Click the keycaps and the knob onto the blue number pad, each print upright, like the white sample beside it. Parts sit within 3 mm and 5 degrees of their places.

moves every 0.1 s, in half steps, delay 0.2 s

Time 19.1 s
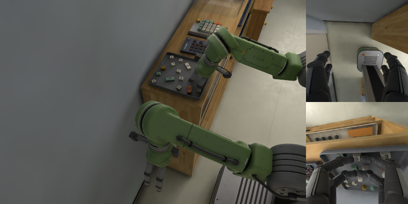C555 R533682405481594528445514418012t518487631i518515631m482507630r482493630e617647377 L496671314500600500543500590126t518574647i518426647m482426647r482574647e566629291

R502492512500498500500
R503482528
R505472548500496500500
R507468566500494500500
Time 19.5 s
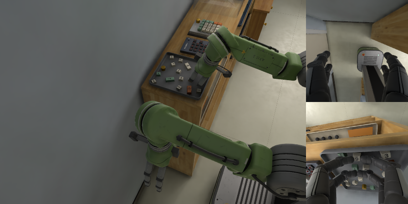C555 R533682406481594528445514417012t518487631i518515631m482507630r482493630e617647377 L496671314500600500543500590126t518574647i518426647m482426647r482574647e566629291

R509478578500492500500
R508490584500492502500
R508496584500492502500
R510498582500492500500
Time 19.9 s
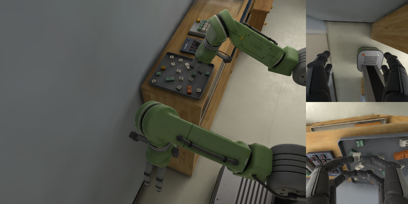C555 R534676421480594527450513415012t518487631i518515631m482507630r482493630e613646379 L496671314500600500543500590126t518574647i518426647m482426647r482574647e566629291

R510496582500492500500
R510496580500492502500
R507492574500492502500
R507490564500492500500
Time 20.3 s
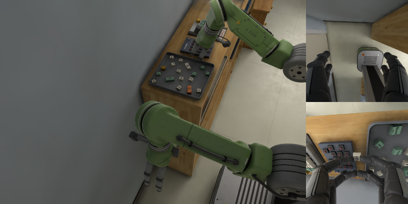C555 R535676439477594524455512411012t518487631i518515631m482507630r482493630e608645384 L496670314500600500543500590126t518574647i518426647m482426647r482574647e566629291

R505490546
R505492528502498500500
R502496512
hold
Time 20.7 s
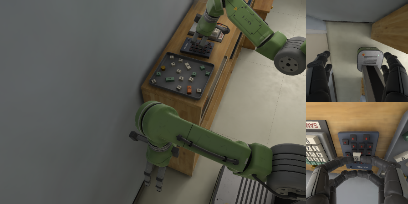C555 R536674451476594523459511409012t518487631i518515631m482507630r482493630e605644390 L496670314500600500543500590126t518574647i518426647m482426647r482574647e566629291

R502498498
hold
hold
hold
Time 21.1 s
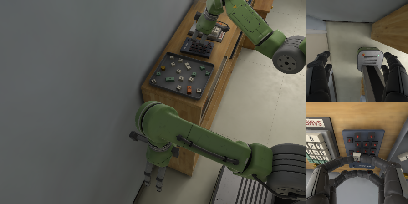C555 R536674452476594523459512409012t518487631i518515631m482507630r482493630e605644390 L496670314500600500543500590126t518574647i518426647m482426647r482574647e566629291

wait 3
R502506498500500502500
R502512498500500504500
R502516498
R502516500
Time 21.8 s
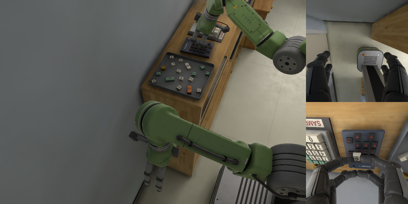C555 R536676452475594523459511409012t518487631i518515631m482507630r482493630e605644389 L496670314500600500543500590126t518574647i518426647m482426647r482574647e566629291

R502512498
R502506500
hold
hold
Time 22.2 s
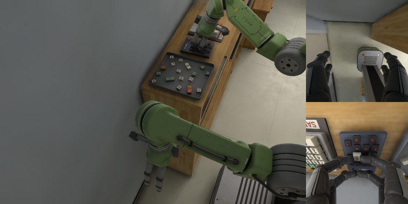C555 R536678452474594523459511409012t518487631i518515631m482507630r482493630e606645389 L496670314500600500543500590126t518574647i518426647m482426647r482574647e566629291

Rt500502500i500496498
R502498498500498502500t500501500i500499500m500499500r500501500
Rt500499500i500501500m500501500r500499500
R500500500500500500500t500498500i500502500m500502500r500498500
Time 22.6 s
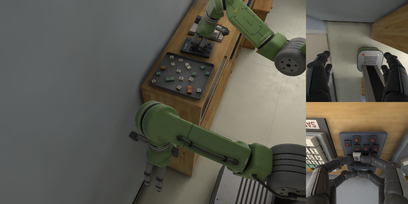C555 R536678452474594523459511409012t518487631i518515631m482507630r482493630e606645388 L496671314500600500543500590126t518574647i518426647m482426647r482574647e566629291

Rt500497500i500502500m500502500r500498500
R502498500t500497500i500503500m500503500r500497500
R502490500490500502500i500505500m500503500r500497500
R502484500480500504500
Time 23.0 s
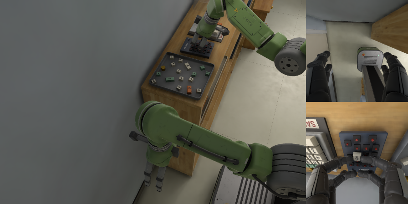C555 R536678452474594523459511409016t518484631i518516631m482509630r482491630e606645389 L496670314500600500543500590126t518574647i518426647m482426647r482574647e566629291

R502486502482500504500i500501500m500505500r500495500
R502494502t500501500i500497500m500505500r500495500
R502496500498500502500
hold
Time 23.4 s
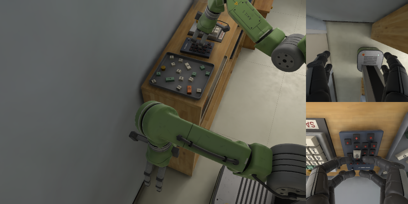C555 R536676452472595513459500409020t518483631i518519631m482514630r482486630e604643392 L496670314500600500543500590126t518574647i518426647m482426647r482574647e566629291

hold
hold
R500500498t500506499i500495499m500495500r500505500
R500502498
Rt500505500i500495500
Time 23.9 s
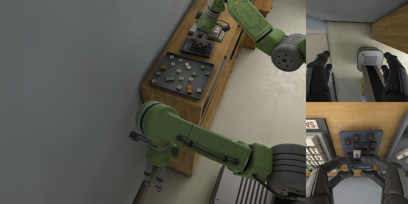C555 R536676452471595513459500409017t518484631i518517631m482516630r482484630e604644392 L496670314500600500543500590126t518574647i518426647m482426647r482574647e566629291

R502500498500500498500t500500499i500498499m500499499r500501499
R502500498t500502499i500496498m500496498r500504498
Rt500499500i500499500m500499500r500501500
R500504498t500501500i500497499m500497499r500503499
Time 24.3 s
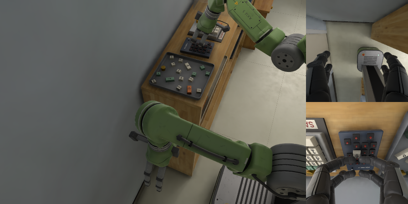C555 R536676452472595513459500409006t518490630i518512630m482511630r482489630e604644392 L496670314500600500543500590126t518574647i518426647m482426647r482574647e566629291

R500506498500498500500t500500501i500500501m500501501r500499501
R502504498500490500500t500501500i500498500m500498500r500502500
R502502496500484500500t500499501i500501501m500501501r500499501
R502502498500486500500t500499502i500501502
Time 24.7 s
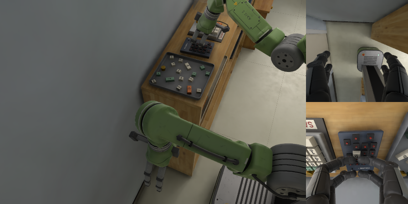C555 R536677452472595513460500408002t518491629i518509629m482509629r482491629e604644392 L496670314500600500543500590126t518574647i518426647m482426647r482574647e566629291

Rt500498502i500502502
R502496500
R502492498t500498502i500502502
hold
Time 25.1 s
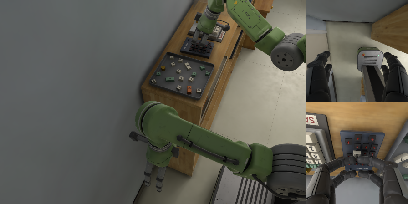C555 R536677451471595510468501405002t518491630i518509630m482509630r482491630e604643393 L496670314500600500543500590126t518574647i518426647m482426647r482574647e566629291

hold
R502496500t500501499i500500499
hold
hold
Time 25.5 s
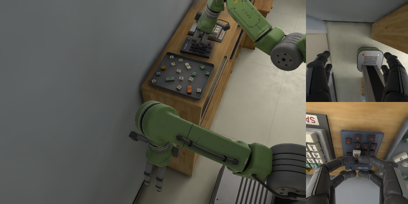C555 R536676451471595510468500405005t518489631i518511632m482510630r482490630e604643393 L496670314500600500543500590126t518574647i518426647m482426647r482574647e566629291

hold
R500500498i500499500
R500502498500500502500
hold
R502502500
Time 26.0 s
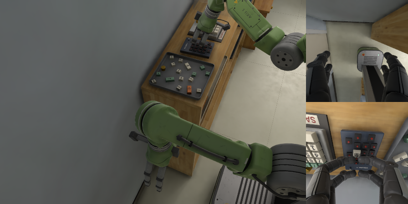C555 R536676451471595510468500405004t518490630i518510630m482510630r482490630e604643393 L496670314500600500543500590126t518574647i518426647m482426647r482574647e566629291

R502506500
R502510498
R502516498
R500524498
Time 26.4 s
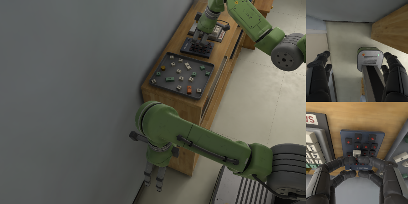C555 R536677452470595510468500405002t518491630i518509630m482510630r482490630e604643393 L496670314500600500543500590126t518574647i518426647m482426647r482574647e566629291

R500532498498500500500
R502540496t500500501i500498500m500496498r500504498
R502540496t500502501i500495500m500493497r500507497
R504536496t500503501i500494500m500493496r500507496
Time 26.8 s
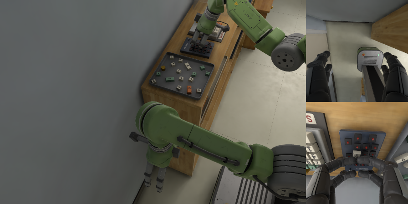C555 R535678452470595511468500405001t518492627i518508627m482509630r482491630e604644393 L496670313500600500543500590126t518574647i518426647m482426647r482574647e566629291

R504526498
R506514498
R506500500
R506490500
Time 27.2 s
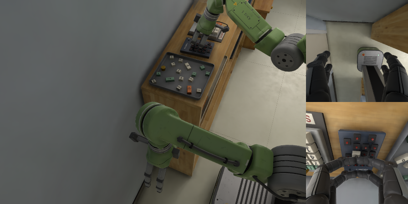C555 R535678451471595510468500405000t518493626i518506626m482506628r482494628e604644393 L496671313500600500543500590126t518574647i518426647m482426647r482574647e566629291

R506486500t500502501i500496500m500495498r500505498
R504484498t500501501i500498500m500498499r500502499
Rt500498502i500504502m500503502r500497502
hold
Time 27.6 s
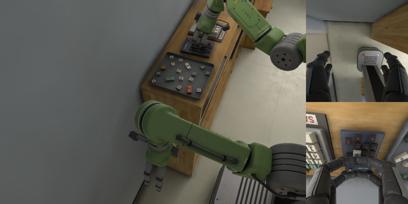C555 R536677452471595509468499405000t518493629i518506628m482506629r482494629e604643393 L496671314500600500543500590126t518574647i518426647m482426647r482574647e566629291

hold
Ri500501501
R498500500t500497501i500503501m500503501r500497501
R490498492t500491500i500508500m500509500r500491500
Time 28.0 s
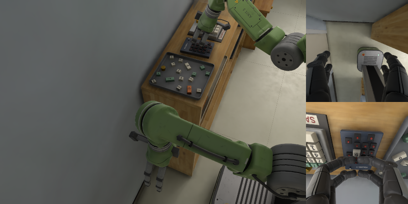C555 R536676451470595510468499405002t518491630i518509630m482509630r482491630e604643393 L496670314500600500543500590126t518574647i518426647m482426647r482574647e566629291

R478496482498500500500t500490500i500510500m500510500r500490500
R457496469496498502500
R439498457494496502500
R427500451494496502500
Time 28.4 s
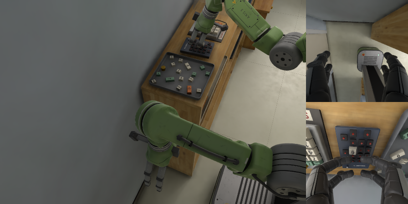C555 R532675449470595509468499405018t518482630i518517630m482517630r482483630e603643393 L496670314500600500543500590126t518574647i518426647m482426647r482574647e566629291

R425500449494496502500
R425498449494496504500
R425498449494496504500
R425498447492498502500
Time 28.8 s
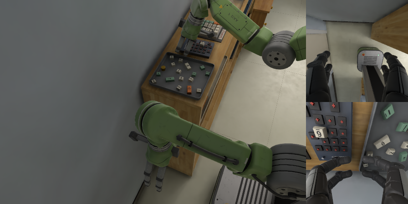C555 R517676439469595504470494405023t518480630i518519630m482519631r482481631e596642394 L496671314500600500543500590126t518574647i518426647m482426647r482574647e566629291

R425498449492498502500
R431506453494496504500
R439512459494496504500
R459514471
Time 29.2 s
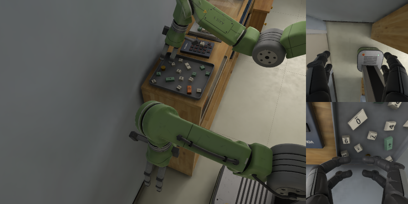C555 R499676427468595498473489404023t518480630i518519630m482519631r482481631e585638394 L496670314500600500543500590126t518574647i518426647m482426647r482574647e566629291

R478510482
R492506490
R498502498
hold
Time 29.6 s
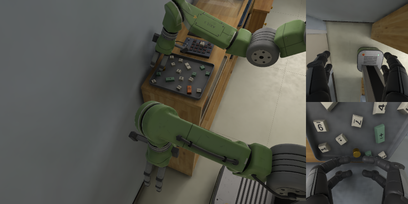C555 R492679423467594496474487404023t518480630i518519630m482519631r482481631e582637394 L496671314500600500543500590126t518574647i518426647m482426647r482574647e566629291

hold
hold
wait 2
R504512498498498500500
R506524498
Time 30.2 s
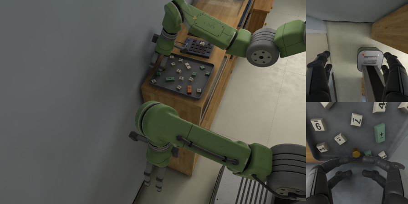C555 R492679423467594496474487404023t518480630i518519630m482519631r482481631e581637394 L496671314500600500543500590126t518574647i518426647m482426647r482574647e566629291

R504520500
R504510500
hold
hold
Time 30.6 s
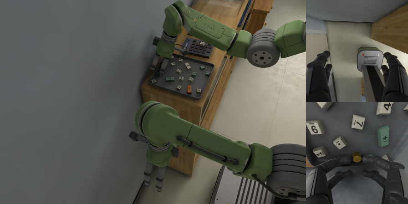C555 R493683423467594495475486404023t518480630i518519630m482519631r482481631e582638394 L496670314500600500543500590126t518574647i518426647m482426647r482574647e566629291

hold
Rt500506500i500495500m500495500r500505500
R500500498
Ri500495500m500495500r500505500
Rt500498500i500501500m500495500r500505500
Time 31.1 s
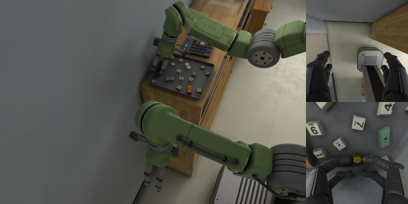C555 R493683422467594495475486404018t518484631i518517631m482517631r482483631e582638394 L496670314500600500543500590126t518574647i518426647m482426647r482574647e566629291

Rm500495500r500505500
Rm500495500r500505500
Rm500495500r500505500
Ri500499500m500495500r500505500
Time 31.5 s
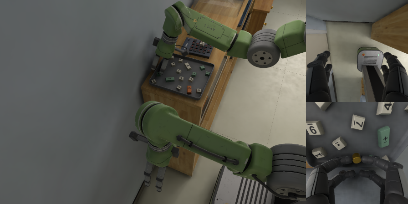C555 R493683422467594495475486404019t518483631i518518631m482510631r482490631e582638394 L496671314500600500543500590126t518574647i518426647m482426647r482574647e566629291

Rm500495500r500505500
Rt500504499i500496498m500498498r500502498
Rt500504500i500498500m500497500r500503500
Rt500502500i500498500
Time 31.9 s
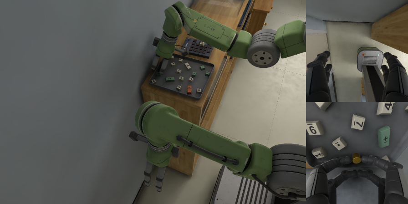C555 R493683422467594495475486404018t518483631i518517631m482507631r482493631e582638394 L496670314500600500543500590126t518574647i518426647m482426647r482574647e566629291

Rt500502499i500497499m500496498r500504498
Rt500503498i500494497m500494496r500506496
R502496500
R502492500t500504498i500493497m500493496r500507496
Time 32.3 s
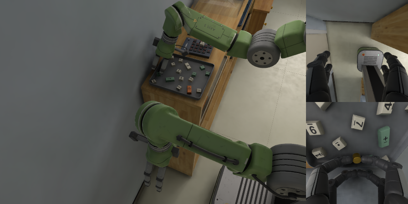C555 R493683422467594495475486404015t518485631i518516631m482506631r482494631e582638394 L496671314500600500543500590126t518574647i518426647m482426647r482574647e566629291

R502492500i500494498
hold
hold
R508490510500494502500
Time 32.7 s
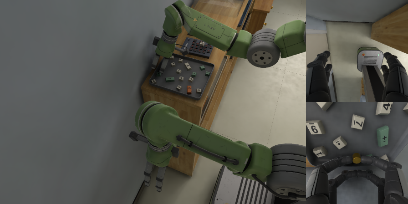C555 R493682422467594495475486404014t518485631i518515630m482506631r482494631e582638394 L496671314500600500543500590126t518574647i518426647m482426647r482574647e566629291

R518480520500486502500
R533470537500474500500
R545468551502464500500
R551478559502458500500
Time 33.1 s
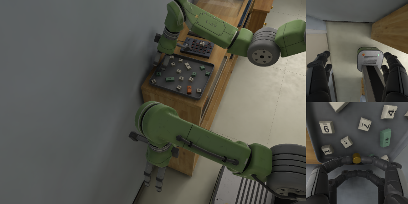C555 R496679427467594492485486402014t518485631i518515630m482506631r482494631e583637396 L496671314500600500543500590126t518574647i518426647m482426647r482574647e566629291

R553492561500456500500
R555498563500456498500
R557498563502456500500
R557498563502456500500
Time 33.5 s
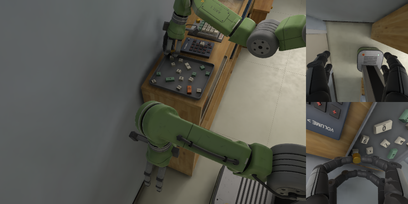C555 R505676438470594483511486402014t518485631i518515630m482506631r482494631e584635402 L496670314500600500543500590126t518574647i518426647m482426647r482574647e566629291

R555498559502456500500
R551496557502458500500
R547496549502462500500
R533494535502474500500
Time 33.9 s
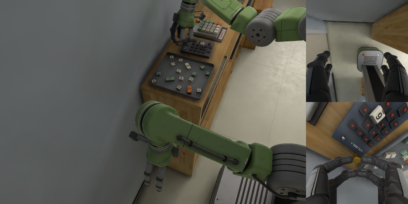C555 R517676451476594475542487410014t518485631i518515630m482506631r482494631e585631411 L496670314500600500543500590126t518574647i518426647m482426647r482574647e566629291

R520496520502484498500
R510496508
hold
hold
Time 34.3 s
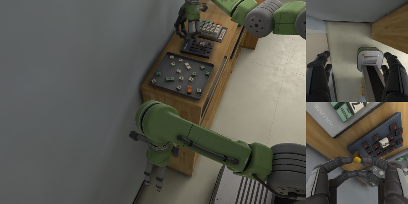C555 R523676458481594472556487418014t518485631i518515630m482506631r482494631e585627416 L496670314500600500543500590126t518574647i518426647m482426647r482574647e566629291

hold
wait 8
R502498496500498500500
hold
hold
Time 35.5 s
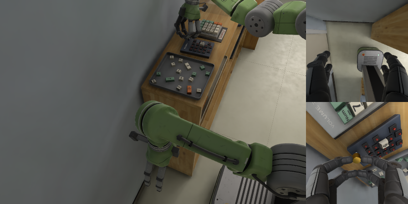C555 R523675458481594473556487418014t518485631i518515630m482506631r482494631e585627417 L496670314500600500543500590126t518574647i518426647m482426647r482574647e566629291

hold
R502504498500500502500
R504512496502500504500
R504516496
R502516498
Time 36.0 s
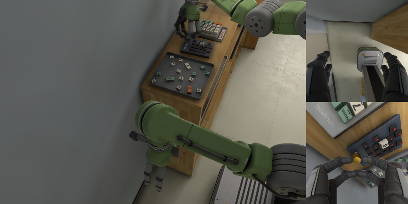C555 R523676457481594472557488419014t518485631i518515630m482506631r482494631e585627417 L496670314500600500543500590126t518574647i518426647m482426647r482574647e566629291

R502510500
R502506498
hold
hold
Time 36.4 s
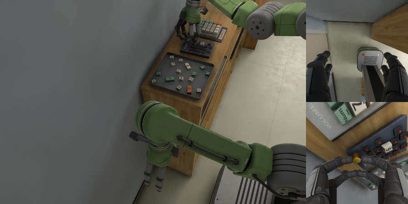C555 R524679457480594473557489419014t518485630i518515630m482506631r482494631e586629416 L496670314500600500543500590126t518574647i518426647m482426647r482574647e566629291

R502498498
hold
Ri500496499m500495498r500505498
Rt500501499i500499499m500498499r500502499
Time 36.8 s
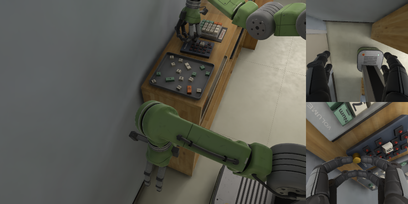C555 R524679457480594473557489419014t518485630i518515630m482506631r482494631e586629416 L496670314500600500543500590126t518574647i518426647m482426647r482574647e566629291

Rt500499500i500501500m500501500r500499500
Rt500498500
Rt500498500i500502500m500502500r500498500
Rt500498500i500502500m500502500r500498500
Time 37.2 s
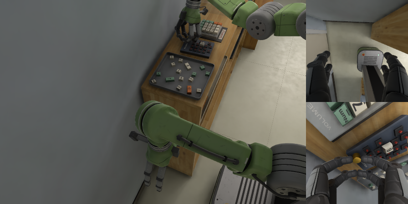C555 R524679457480594473557489419016t518484631i518516631m482507631r482493631e586629416 L496670314500600500543500590126t518574647i518426647m482426647r482574647e566629291

R502496498t500495500i500505500m500507500r500493500
R502486498510500506500t500497500i500503500m500510499r500490499
R502476496518500512500t500501500i500501500
R502480494514500510500t500502500i500498500
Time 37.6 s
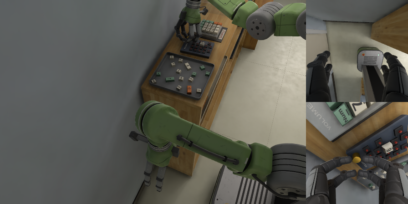C555 R524679457480594474557490419024t518480631i518520631m482511631r482489631e587630414 L496670314500600500543500590126t518574647i518426647m482426647r482574647e566629291

R502488496506500504500
hold
hold
hold
